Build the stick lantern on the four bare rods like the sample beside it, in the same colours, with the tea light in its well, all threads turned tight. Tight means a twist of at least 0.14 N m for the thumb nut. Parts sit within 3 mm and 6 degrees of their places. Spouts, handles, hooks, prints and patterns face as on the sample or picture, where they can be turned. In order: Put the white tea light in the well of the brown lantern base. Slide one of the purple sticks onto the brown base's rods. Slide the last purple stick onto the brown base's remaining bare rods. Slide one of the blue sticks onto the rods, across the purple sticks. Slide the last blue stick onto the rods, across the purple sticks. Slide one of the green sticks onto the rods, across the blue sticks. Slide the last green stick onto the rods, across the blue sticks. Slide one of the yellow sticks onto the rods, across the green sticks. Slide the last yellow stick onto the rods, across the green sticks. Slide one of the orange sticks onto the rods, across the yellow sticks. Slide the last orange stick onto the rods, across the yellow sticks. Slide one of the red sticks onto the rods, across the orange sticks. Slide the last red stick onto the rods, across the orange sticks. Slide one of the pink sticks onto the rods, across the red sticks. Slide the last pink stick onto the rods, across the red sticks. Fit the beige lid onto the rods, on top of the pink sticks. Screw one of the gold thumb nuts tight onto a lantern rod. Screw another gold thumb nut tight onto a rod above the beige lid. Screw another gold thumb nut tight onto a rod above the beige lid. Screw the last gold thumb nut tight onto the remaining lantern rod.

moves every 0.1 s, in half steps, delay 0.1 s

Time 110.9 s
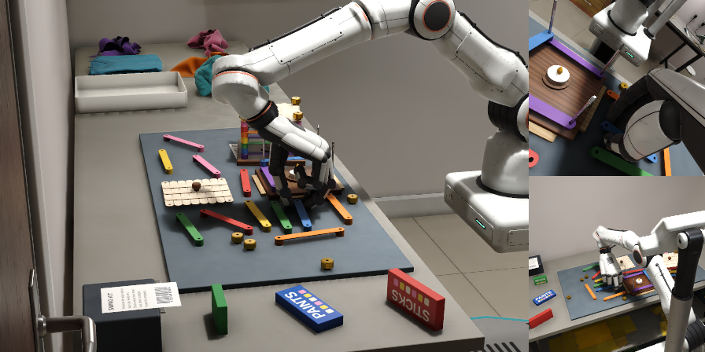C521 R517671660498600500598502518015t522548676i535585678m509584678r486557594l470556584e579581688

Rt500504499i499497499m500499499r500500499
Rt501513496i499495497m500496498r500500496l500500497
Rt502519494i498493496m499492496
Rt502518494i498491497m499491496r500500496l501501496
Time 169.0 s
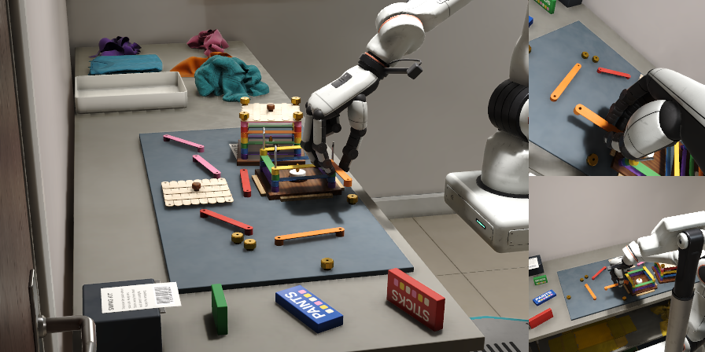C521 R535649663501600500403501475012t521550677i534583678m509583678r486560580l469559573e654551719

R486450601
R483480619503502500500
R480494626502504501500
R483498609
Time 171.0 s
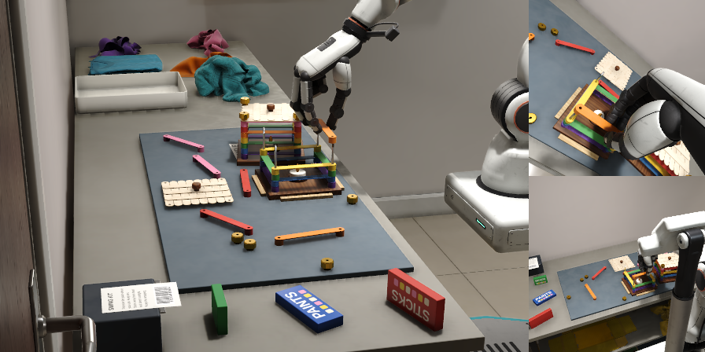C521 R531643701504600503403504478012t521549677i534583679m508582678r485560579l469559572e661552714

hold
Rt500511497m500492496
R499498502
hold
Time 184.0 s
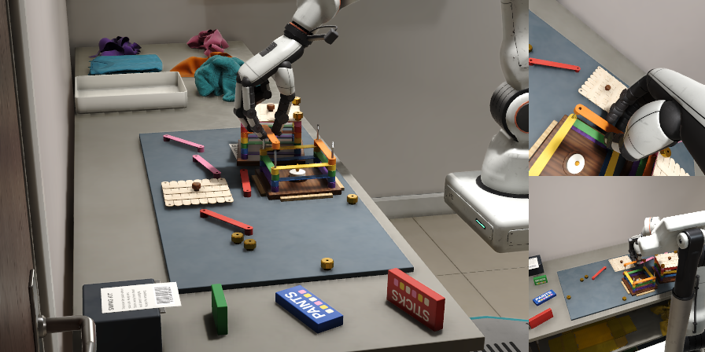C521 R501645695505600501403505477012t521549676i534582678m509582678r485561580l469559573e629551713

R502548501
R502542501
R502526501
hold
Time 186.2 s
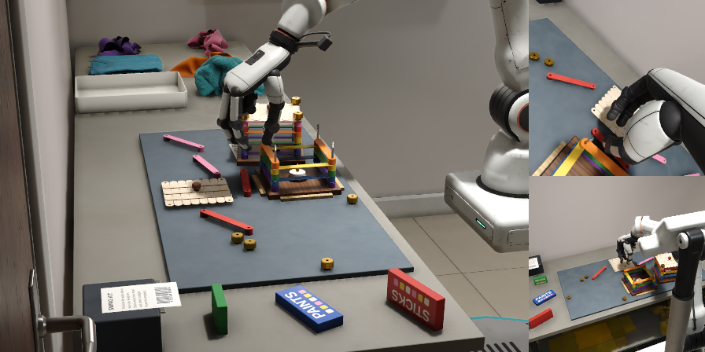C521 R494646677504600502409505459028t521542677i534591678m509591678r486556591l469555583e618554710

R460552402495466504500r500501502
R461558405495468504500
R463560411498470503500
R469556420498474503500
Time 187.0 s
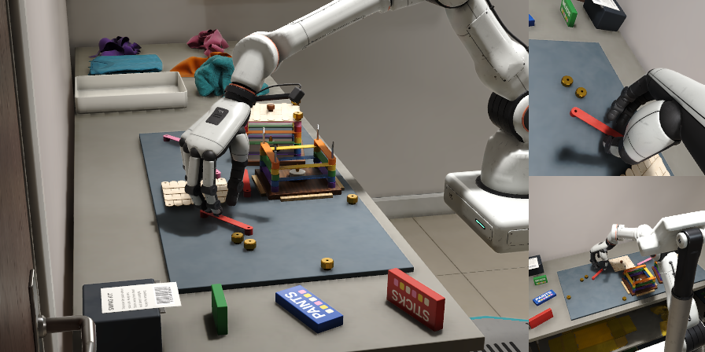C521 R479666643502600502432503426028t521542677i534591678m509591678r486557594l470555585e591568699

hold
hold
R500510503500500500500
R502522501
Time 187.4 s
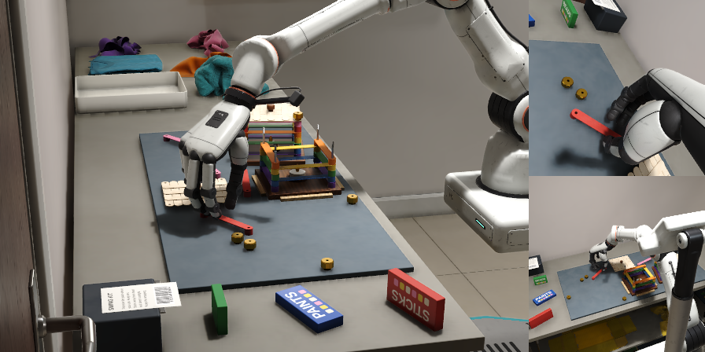C521 R479666642501600501432502426028t521542677i534591678m509591678r486557594l470555585e591568699

R502524501
R502516501
R502510501
hold
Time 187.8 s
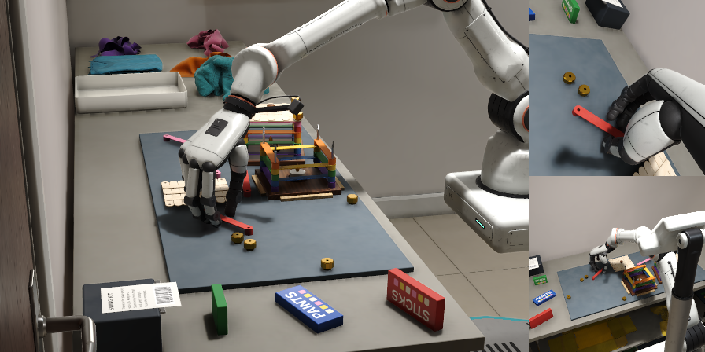C521 R479671642501600502432502426028t521542677i534591678m509591678r486557594l470555585e589569698

hold
Rt500503500i500497500m500497500
Rt500506500i500495500m500495500
Ri500494500m500495500
Rt500505500i500493500m500494500
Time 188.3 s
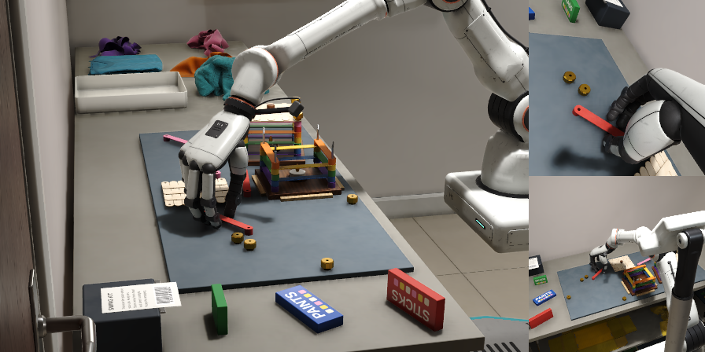C521 R479671642501600501432502426023t522545677i534590678m509589678r486557594l470555585e589569698

Rt500505500i500493500m500494500
Rt500505500i500492499m500494500
Rt500500499i499494499m500499500
Rt500505498i499496498m500498498r500500499l500500499
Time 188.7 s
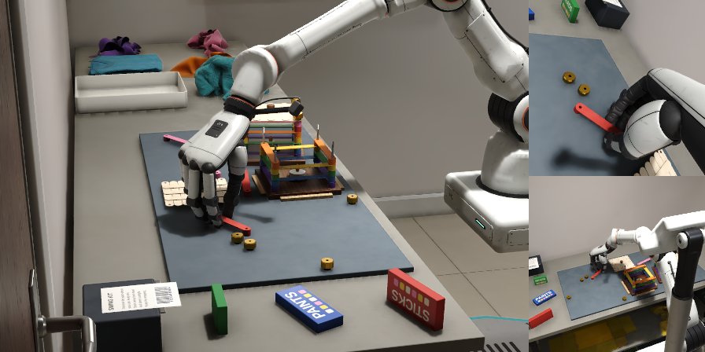C521 R479671642501600501432501426014t522549678i535584679m509583679r486557594l470555585e589569698

Rt501510497i498495498m499497498r500500496l500501497
Rt501513497i499495498m499495498l501501496
R502500504r500500496l501501496
R502496504i499494498r500500496l501501496
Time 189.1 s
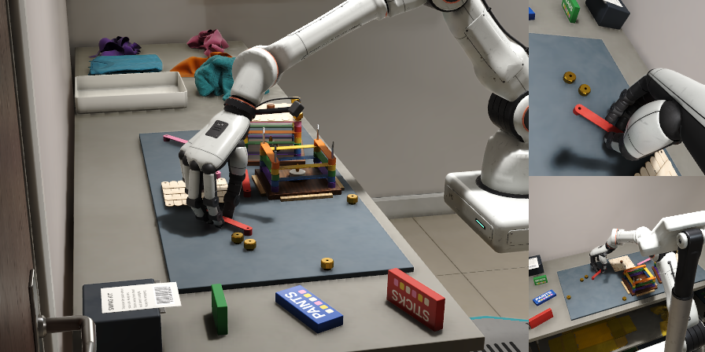C521 R479671642501600501432502426012t522549677i534583679m509583678r486557591l470556582e589569698

R502494504r500500496
R502486501t501510497m500494497r500501496l501501497
R502482501r500501496l500501497
R502486501
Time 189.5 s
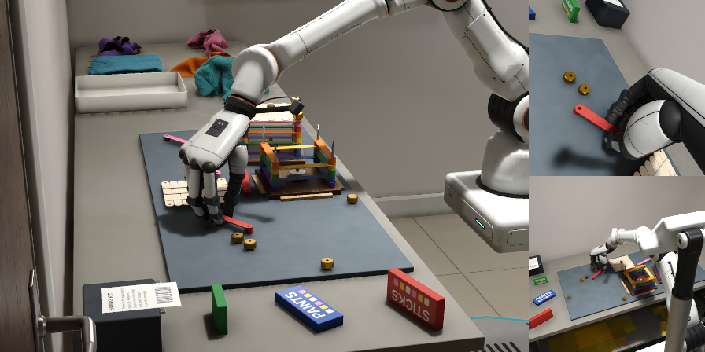C521 R479670643501600501432502426012t521550677i534583678m509583678r486557586l470557578e590569698

Rm500495498r499501496l500501497
hold
Rr499501497l500501497
R503494502500498500500
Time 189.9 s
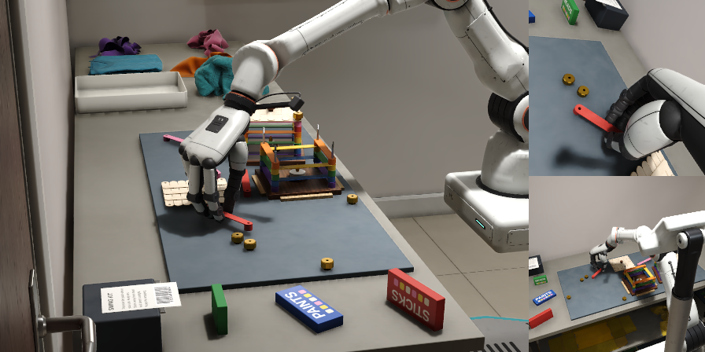C521 R479669643501600502432502426012t521549677i534583678m509582678r486558582l470558574e590568698

R509482509500494500500r500502498
R520466520500486500500
R541448539500472500500
R558436557500458500500
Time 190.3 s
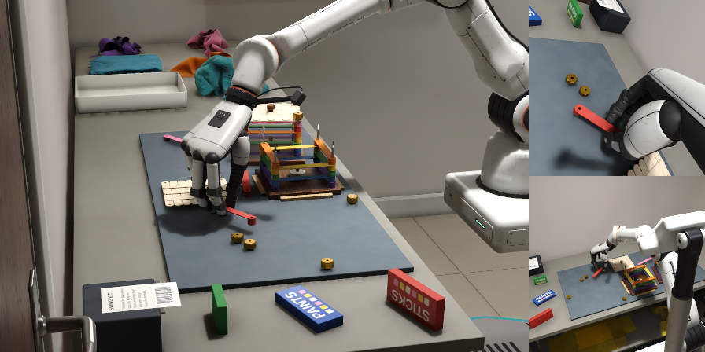C521 R481665644501600502437502423012t521549677i534583678m509583678r486560580l469559572e592567700

R569426568498450499500
R576424573500444497500
R577424574501444496500
R579428575502442494500
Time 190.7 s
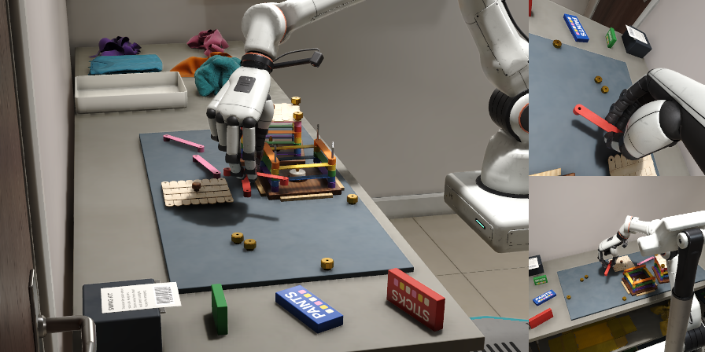C521 R495651657498600502467501406012t521549677i534583678m509583678r486560580l469559572e601560707

R579444575503442492500
R576462573503444492500
R562478558503456492500
R542492541503470492500
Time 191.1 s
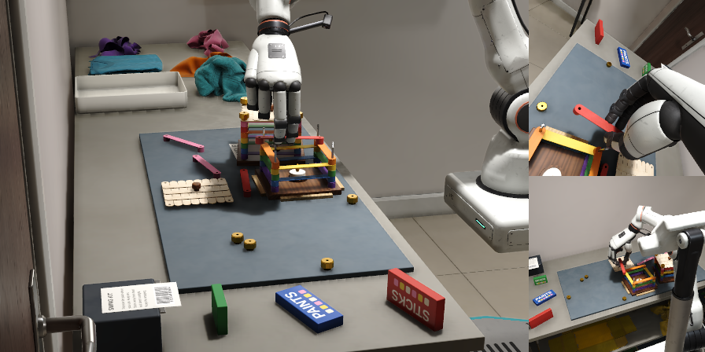C521 R512639673498600502509502400012t521549677i534583678m509583678r486560579l469559572e607557711

R522498521502484494500
hold
hold
hold
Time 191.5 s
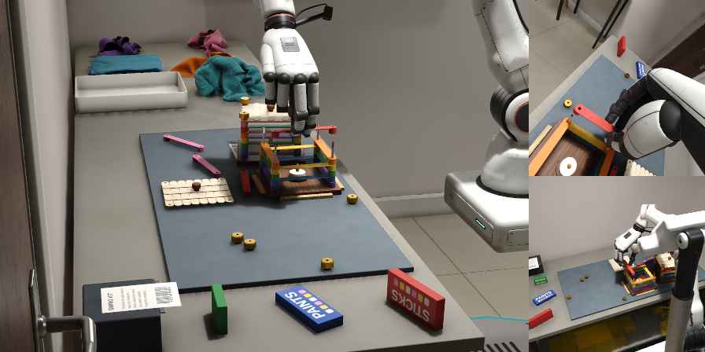C521 R517638678499600502523502403012t521549677i534583678m509583678r486560579l469559572e607557712

R503510510507502500500
R502522514512502501500
R504520508
R503510500
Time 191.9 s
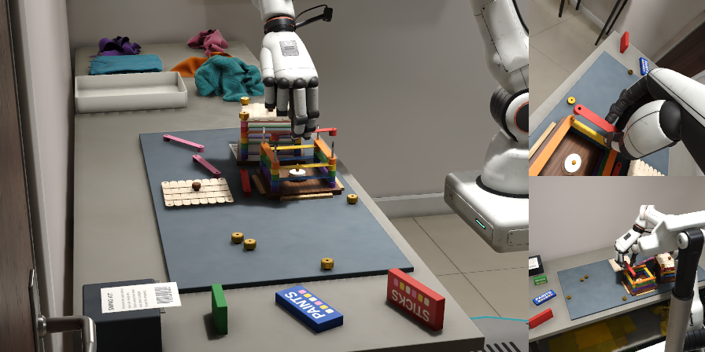C521 R517640680500600507522507403012t521549677i534583678m509583678r486560579l469559572e607557712

R504506498
R502506497
R502506497500500503500
R501504498
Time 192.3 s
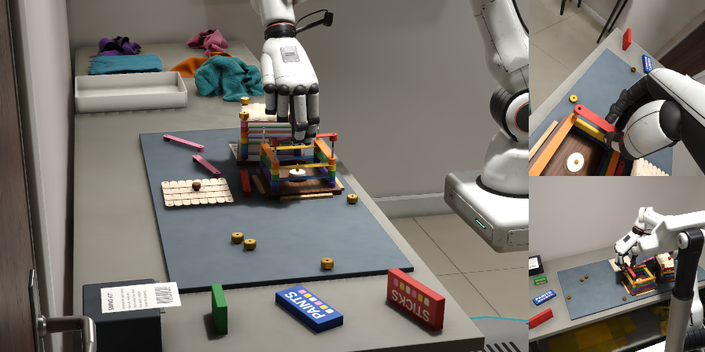C521 R518643679500600508522508403012t521549677i534583678m509583678r486560579l469559572e607557712

R502506501
R503508502
R503504502
hold
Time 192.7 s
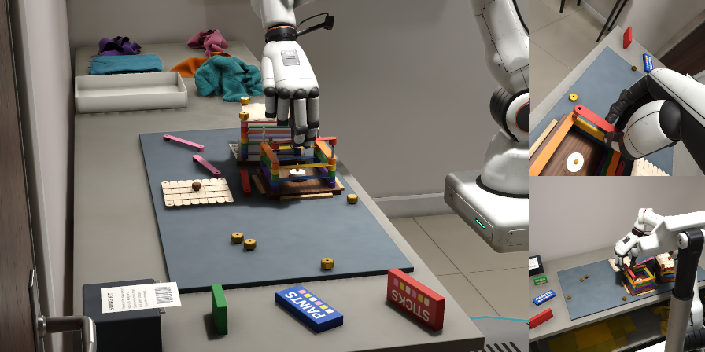C521 R517644679499600508522508403012t521549677i534583678m509583678r486560579l469559572e607557712

hold
hold
R502512501
R502526501
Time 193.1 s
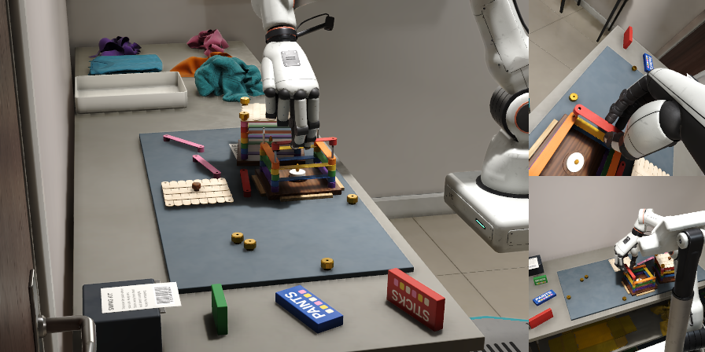C521 R518645679499600508522508403012t521549677i534583678m509583678r486560579l469559572e607557712

R502532501t501512497i499496499r499501500
R502528501
R502518501
hold
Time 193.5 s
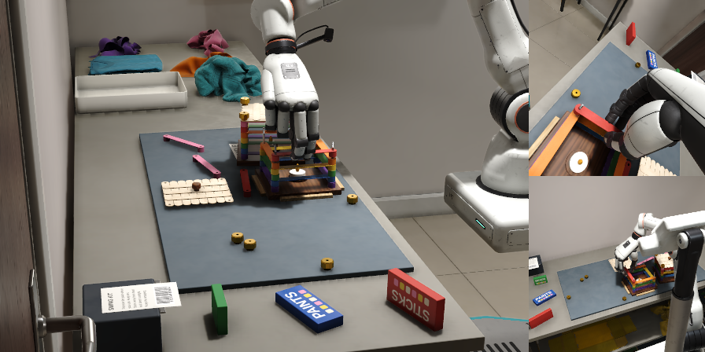C521 R518651679499600508522508403012t522550677i534583679m509583678r485561580l469559572e606558712

hold
hold
Rt500506498i500497499m500497499
R502500501t500499500i500499500m500499500
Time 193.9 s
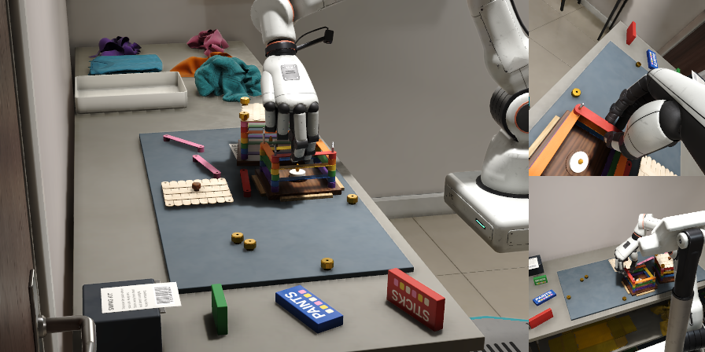C521 R517652679499600508522508403012t522550677i534584679m509583678r485561580l469559572e606558712

R502502501i500501500m500501500
R502502501t500499500i500502500m500502500
Rt500499500i500503500m500503500
Rt500498500i500503500m500503500
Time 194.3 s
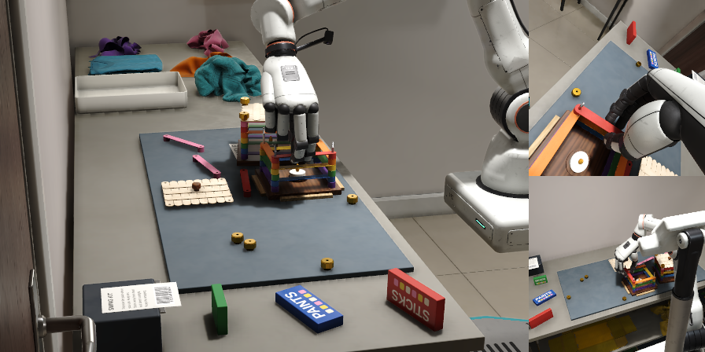C521 R517652679499600508522508403016t521548677i534585679m510585678r485561580l469559572e606558712

R502494501t500493500i500507500m500507500r500499502l501498504
R502488501t500494500i500505500m500505500r500497509l500498504
R498476499498502499500r500499507l501498508
R488466496496502499500t500499499i500500499r500499504l501498506
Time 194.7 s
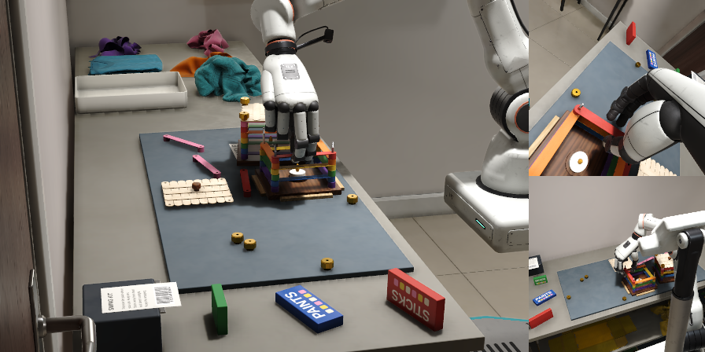C521 R517651679499600508522508403028t521542677i534591679m510591678r486558585l469557576e606558712

R460458493488506499500r500500503l500500504
R435464487480510497500r500500503l500500502
R419498483474512496500r500500503l501500503
R417540482474512496500r500500503l501500502
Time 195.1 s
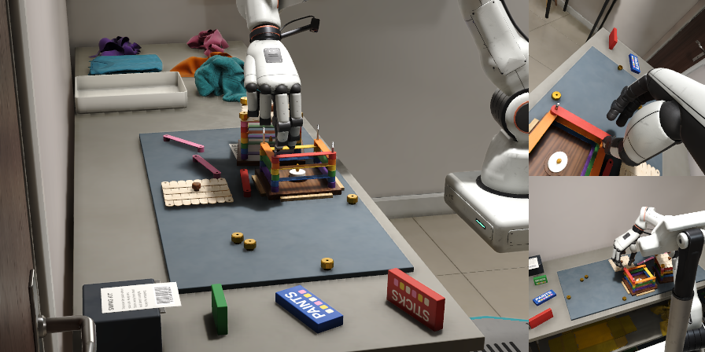C521 R507643676501600497517497401028t521541676i534591678m510591678r486558590l469556582e600561713

R429578485478510496500r500500503l501500502
R448592490481508499500r500499502l501500501
R468580494487506501500r500499502
R482552497493504502500
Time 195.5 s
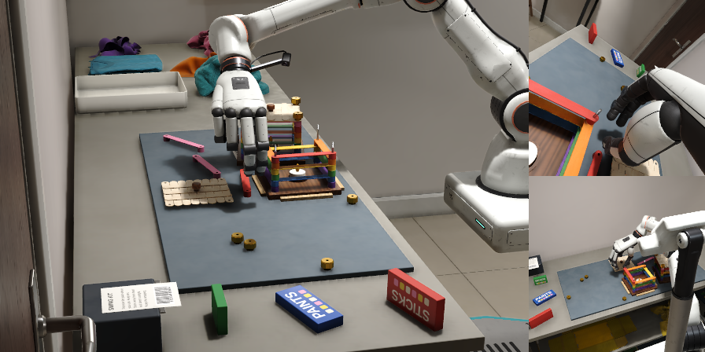C521 R493659673504598482510482402028t521541676i534591678m510591678r486558593l470556584e583572715

R494524498
R500508500
hold
hold
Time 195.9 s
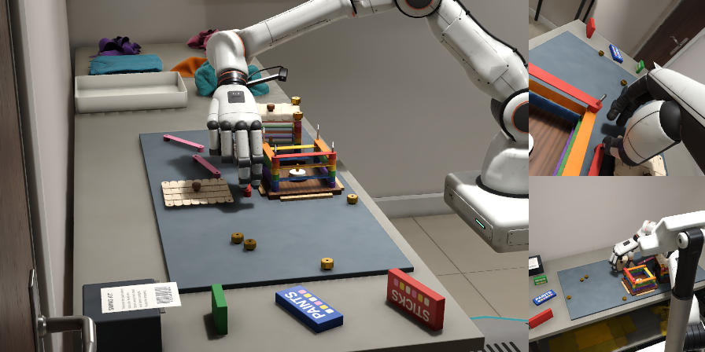C521 R492664672503598480509480402028t521541676i534591678m510591678r486557594l470556584e580575715

R501506498
R501514498499500502500
R502516501
R501512498
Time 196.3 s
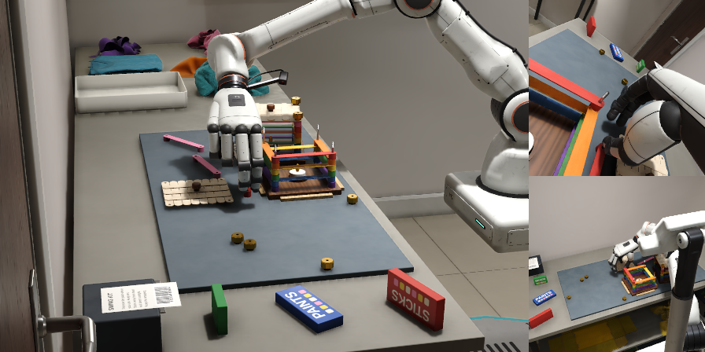C521 R492666672502598480509480403028t521541676i534591678m510591678r486557594l470556584e580575715

R503506485
R505504469t500500501
R507502460
R507502460
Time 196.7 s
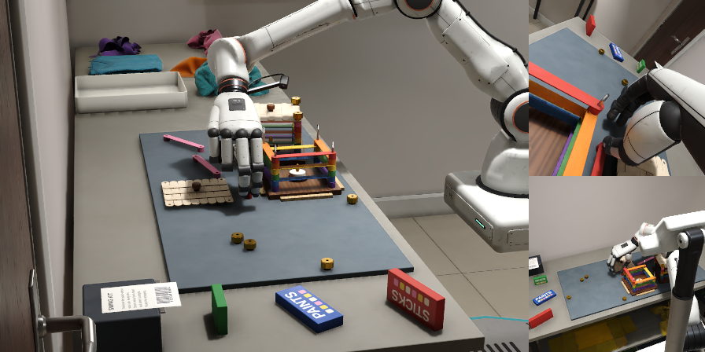C521 R492667668502598480509480402028t521542676i534591678m510591678r486557594l470556584e579576714

R507502460
R507504460
R507504460
R507504460
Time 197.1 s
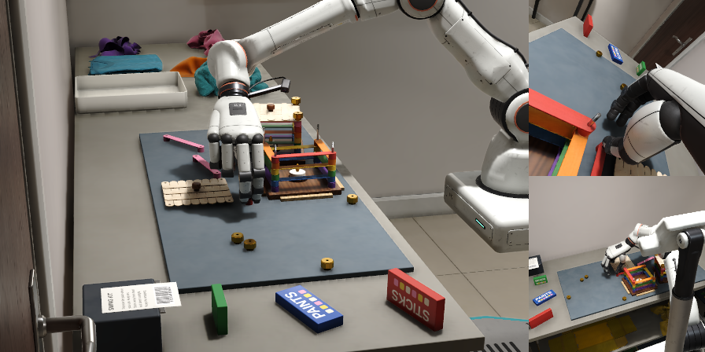C521 R492667659502598480509480402028t521542677i534591678m510591678r486557594l470556584e580575711

R507504460
R507504460t501500500
R507504460
R507502463
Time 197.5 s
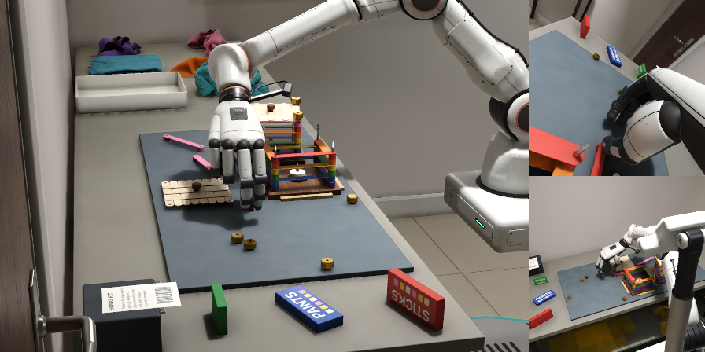C521 R493667651502598481509480402028t521542677i534591678m510591678r486557594l470556584e580575707

R505498476
R503492492
R503482500
R502476501
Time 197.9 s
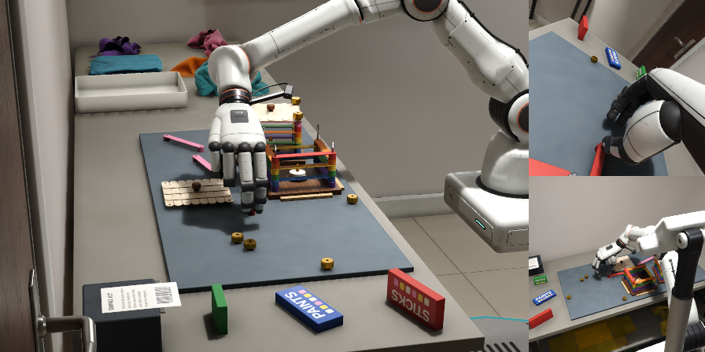C521 R494666647502598480509480402028t522542677i534591678m510591678r486557594l470556584e581575705

R502482501
hold
hold
hold
R502496504501512498500
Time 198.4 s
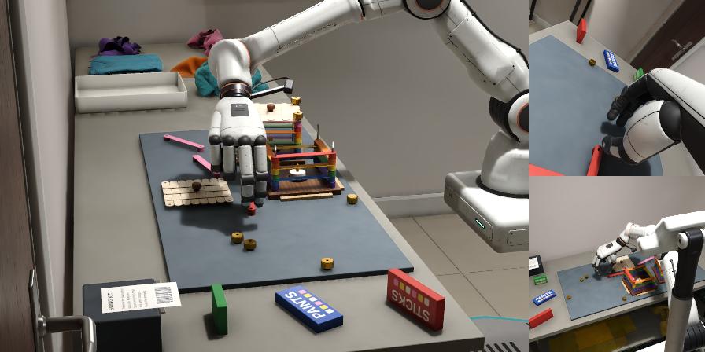C521 R494664647502598480509480403028t522542677i534591678m510591678r486557594l470556584e581574706

R500492507504526495500
R500492510508542493500
R501496513509558491500
R501498516510566493500
